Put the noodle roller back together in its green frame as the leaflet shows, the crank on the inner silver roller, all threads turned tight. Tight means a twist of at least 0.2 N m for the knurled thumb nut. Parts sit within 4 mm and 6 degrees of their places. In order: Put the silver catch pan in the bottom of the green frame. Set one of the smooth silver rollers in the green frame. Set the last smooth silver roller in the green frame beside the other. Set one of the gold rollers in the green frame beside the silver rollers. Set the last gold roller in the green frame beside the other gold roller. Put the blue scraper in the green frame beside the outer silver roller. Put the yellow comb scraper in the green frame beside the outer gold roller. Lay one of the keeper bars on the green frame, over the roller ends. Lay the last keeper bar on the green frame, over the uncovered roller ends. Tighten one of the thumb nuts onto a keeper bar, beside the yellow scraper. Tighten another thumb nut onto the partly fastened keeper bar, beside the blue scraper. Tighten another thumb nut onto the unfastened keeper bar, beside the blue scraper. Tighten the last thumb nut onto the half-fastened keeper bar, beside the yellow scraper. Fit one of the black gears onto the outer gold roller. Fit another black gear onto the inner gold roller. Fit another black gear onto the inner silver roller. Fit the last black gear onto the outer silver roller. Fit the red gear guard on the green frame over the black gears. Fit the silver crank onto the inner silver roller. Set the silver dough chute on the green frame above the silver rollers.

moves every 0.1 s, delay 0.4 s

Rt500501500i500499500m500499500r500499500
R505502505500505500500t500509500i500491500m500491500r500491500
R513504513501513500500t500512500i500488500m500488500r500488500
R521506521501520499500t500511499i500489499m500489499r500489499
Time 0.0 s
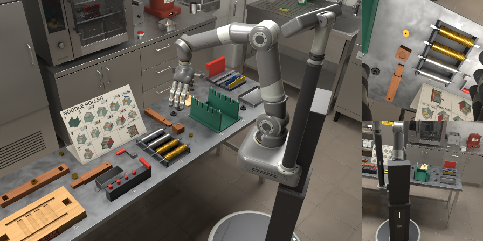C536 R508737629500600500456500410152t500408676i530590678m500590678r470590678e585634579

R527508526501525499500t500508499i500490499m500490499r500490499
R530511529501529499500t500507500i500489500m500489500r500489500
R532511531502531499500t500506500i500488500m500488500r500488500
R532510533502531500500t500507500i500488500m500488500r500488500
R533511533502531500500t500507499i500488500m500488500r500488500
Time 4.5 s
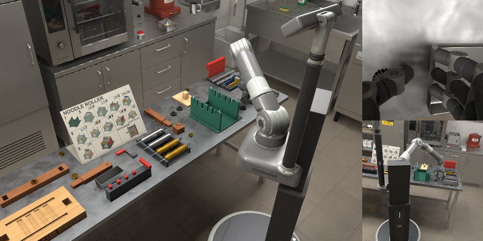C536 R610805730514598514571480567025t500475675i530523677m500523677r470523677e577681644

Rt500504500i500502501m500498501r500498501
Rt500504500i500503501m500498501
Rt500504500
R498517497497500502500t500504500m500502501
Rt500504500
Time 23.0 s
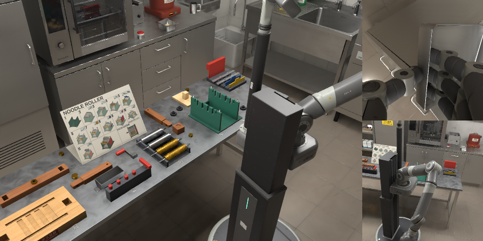C536 R766795475514582445520443420000t500489674i530511679m500511679r470511679e714677578

B458500501
B451500501
Rt500514495i500483491r500483491 B446500500
B440500500
B436500501
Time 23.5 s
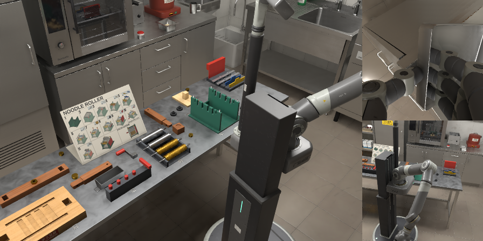C536 R756795468514582445520443420000t500489674i530511679m500511679r470511679e706678573

B433500501
B432500500
B432500500
B434500501
B436500501
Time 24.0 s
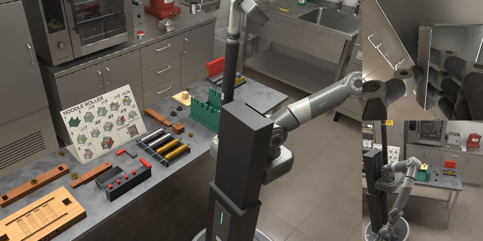C536 R730795450514582445520443420000t500489674i530511678m500511679r470511679e680678556

B440500500
B445500500
B452500500
B460500501
B468500500
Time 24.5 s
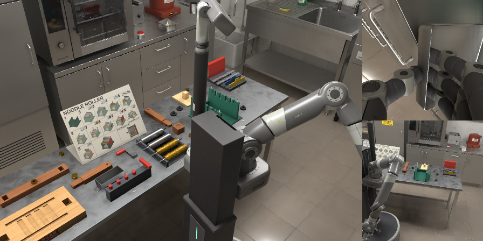C536 R700795430514582445520443420000t500489674i530511678m500511679r470510678e649678536

B477500500
B487500500
B495500502
B500500512
B501500528
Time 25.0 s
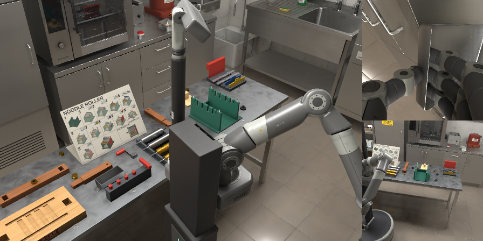C536 R681795418515582445520443420000t500489674i530511678m500511679r470510678e629677522

R500498502498500500500 B500500545
R500498502 B500500557
R500499502 B500500564
B500500566
B500500562
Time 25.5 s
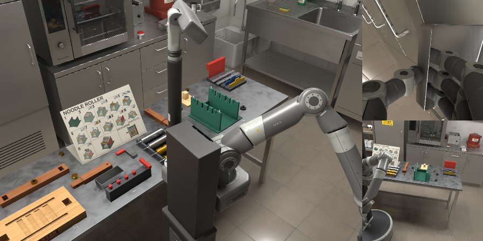C536 R684795425518582446525443422000t500489674i530511678m500511679r470510678e625677523

R499499499499500500500 B500500553
B500500540
B500500524
hold
R500499498
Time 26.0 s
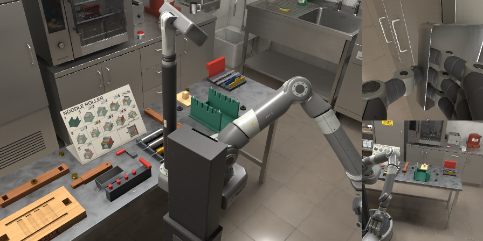C536 R697795463530582451542442430000t500489674i530511678m500511679r470510678e617678546

hold
hold
hold
R494495509499497502500
R489491517499493506500
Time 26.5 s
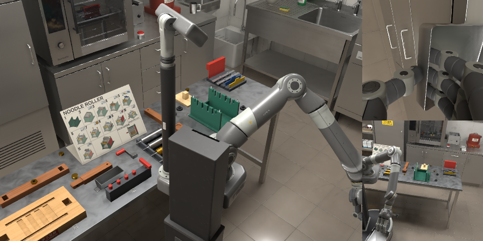C536 R698795473532582453547443433000t500489674i530511678m500511679r470510678e613678552

R484486525499490508500
R481485529499488509500
R480484532500487510500
R480484534500486511500
R479483535500485511500
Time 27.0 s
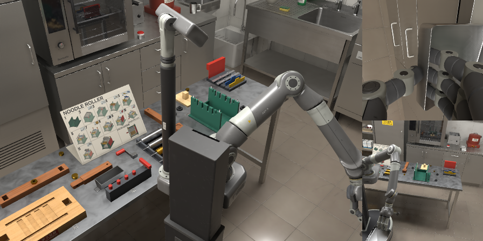C536 R695792478530584455555446437000t500489674i530511678m500511679r470510678e610675553

R479483534500485511500
R479483534500485511500
R479483534501485510500
R479483535502485510500
R479484534502485509500
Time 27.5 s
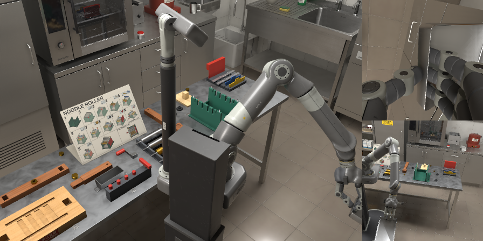C536 R684784496524590463579460455000t500489674i530510678m500510679r470510678e597662554

R479484535502485509500
R479485535502484509500
R479486534502484508500
R479487534503484508500
R479488534504484508500
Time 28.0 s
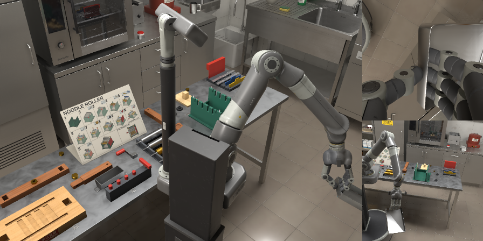C536 R672775515516595472595477479000t500489674i530510678m500510678r470510678e585651550

R479490535504484508500
R479491535504484507500
R480491535504484507500
R479491534505484506500
R479491534505484506500
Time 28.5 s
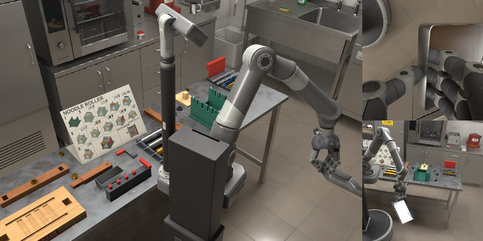C536 R660769533508598481599493509000t500489674i530510678m500510678r470510678e575644545

R479491534505483506500
R480492534506483505500
R479492534507484505500
R479491534507484505500
R479491534507484504500
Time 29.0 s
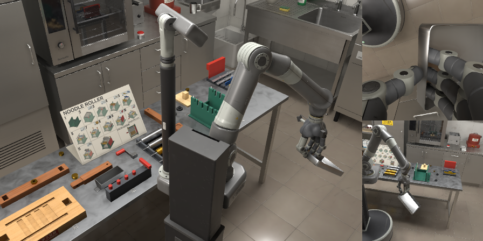C536 R648764552500599490592504540000t500489675i530510678m500510678r470510678e569640540

R481492532507485504500
R488495519504491502500
R496498506502497501500
hold
hold
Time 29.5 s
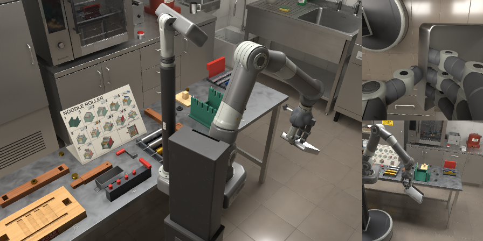C536 R636760571492600500574506567000t500488675i530510678m500510678r470510678e566638538

R492496514504493501500
R483493529507486502500
R478491535509484502500
R478491534509483502500
R479491533509483502500
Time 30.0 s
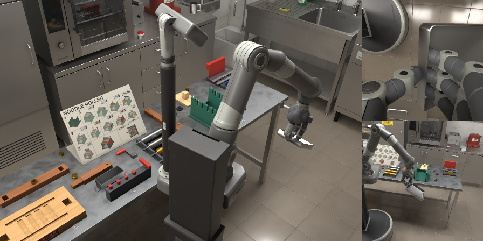C536 R634759575489599502569506572000t500488675i530510678m500510678r470509678e566638538

R480492534509484502500t500515494i500483491m500483491
R480492534509484502500
R479491534510484502500
R479491533511485501500
R479491533511485501500
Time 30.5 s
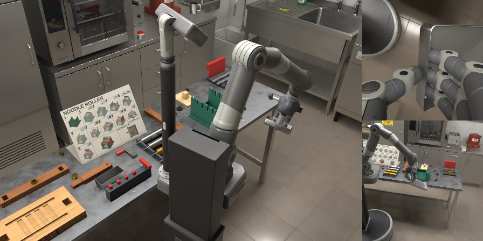C536 R622755594483598512544497590000t500488675i530510678m500510678r470509678e564638537

R479492533511484501500
R480493533511484500500
R480493534511485500500
R479494534511485500500
R479498533512485499500
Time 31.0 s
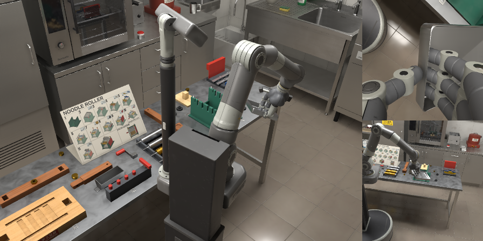C536 R610751613475594522515481597000t500488675i530510678m500510678r470509678e564638539

R479503533513486499500
R479511533513486499500
R480517533512486499500
R480521534513486499500e510512519
R479522534513486498500
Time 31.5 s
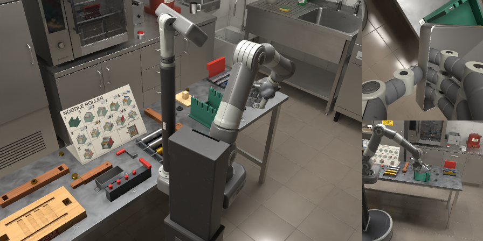C536 R599749632468590531486463592000t500488675i530510678m500510678r470509678e565640543

R479523533513487497500
R480524532514488498500
R483524528513489498500
R485523524510491498500
R489519517508494499500
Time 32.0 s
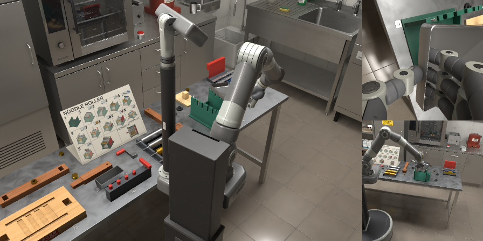C536 R586760651461583539461446575000t500488675i530510678m500510678r470509678e570646553

R493515510506496499500
R498508504
hold
hold
hold
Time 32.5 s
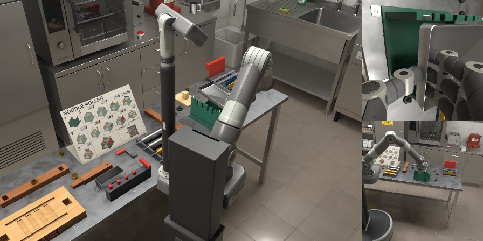C536 R578772665456578546447437557000t500488675i530510678m500510678r470509678e578655562

R500502501499500499500
R499505502496500496500
R498511502495500495500
R498516502495500494500
R499522502496500496500
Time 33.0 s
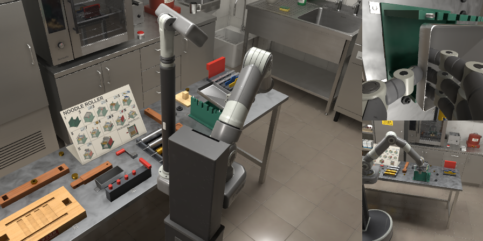C536 R578773665457578546446437556000t500488675i530510678m500510678r470509678e579656563

R499526502498500497500
R500531501499500499500
R499533500500500500500
R499531500
R498528500
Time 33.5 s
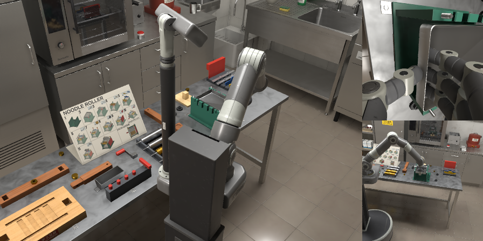C536 R577783667464585538440448561000t500488675i530510678m500510678r470509678e574659569

R497524502e506515511
R498520503e504513510
R497514503e505510506
R498510501e505508503
R498506501m500482491r500485493e504506502
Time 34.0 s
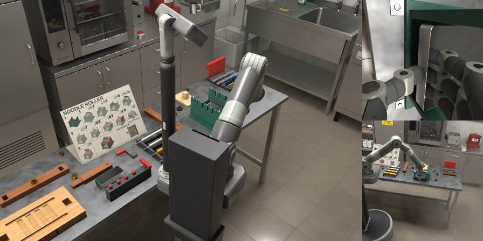C536 R576800667465586537439449561000t500488675i530510678m500510678r470509678e578668576

R498505502e504505502
R498503502e504504501
R497504502e503504501
Re502503501
hold
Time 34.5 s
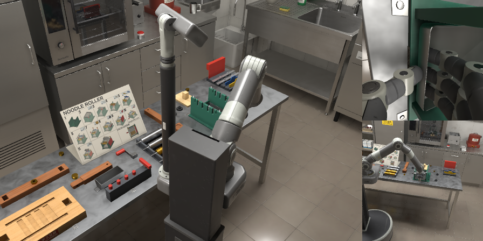C536 R575807668466586537439449561000t500488675i530510678m500509678r470509678e579673580

hold
R500500501
hold
hold
hold
R500499500
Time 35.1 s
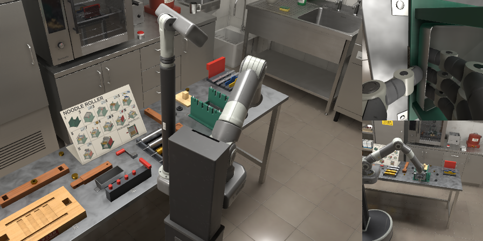C536 R575807668466586537440449561000t500489674i530510678m500510678r470509678e579673581

hold
hold
hold
hold
R500500500500500500500t500508498i500491496m500491496r500492497
Rt500499500i500499500m500499500r500499500
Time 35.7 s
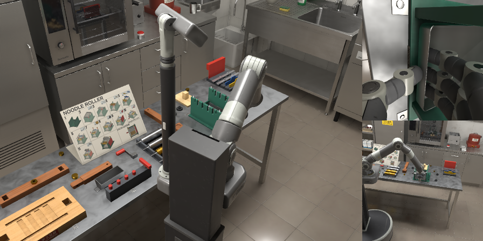C536 R575807668466586538440449561000t500488675i530510678m500509678r470509678e579673580

Rt500498500i500501500m500501500r500501500
Rt500497500i500503500m500502500r500503500
R500501500t500496500i500504499m500504499r500504499
hold
Rt500496501
Rt500496501
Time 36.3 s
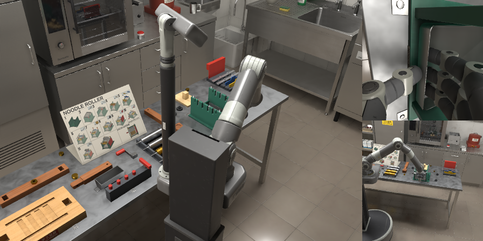C536 R575807668466586537439449561001t500487675i530512678m500511679r470511679e579673581

R500499499t500495501
R500495498
R500487497t500486501i500509500m500510500r500510500
R500477496t500482501i500516500m500517500r500517500
R497467495499500499500t500486501
R493460495498500499500
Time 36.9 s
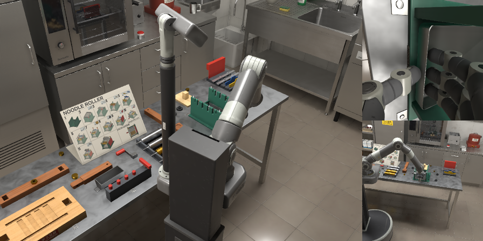C536 R575806668466586538440449561007t500484674i530515678m500515678r470515678e579673580

R489455495498500499500
R486451495497500498500
R482451495497499498500
R477453495496499497500e467476482
R472459494495500497500e465479483
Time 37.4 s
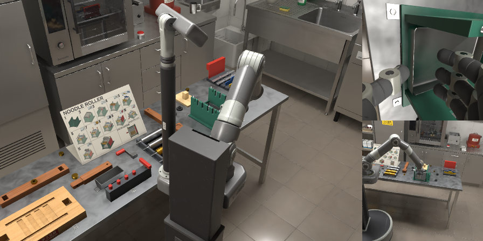C536 R574792666467587537439450562040t500467676i530530678m500530678r470530678e574663574

R466466492495500496500
R462477491494500495500
R459488491493500495500
R457499491493500495500
R457506491494500494500
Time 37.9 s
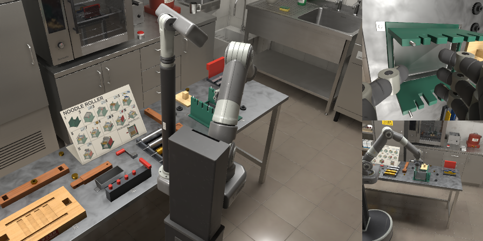C536 R563767663471590532437457564042t500466676i530531678m500532678r470531678e558649564

R458511490494500494500
R457513490493500495500
R457514490493500495500
R458514491494500494500
R458514490495500494500
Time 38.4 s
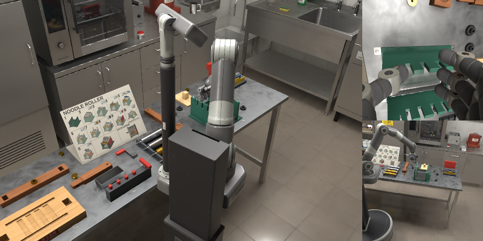C536 R541762657480595522434470569042t500466676i530531678m500532678r470531678e543644559

R457515490494500495500
R458515490494500495500
R458515490494500495500
R457514490494500495500e469513509
R457514491494500495500
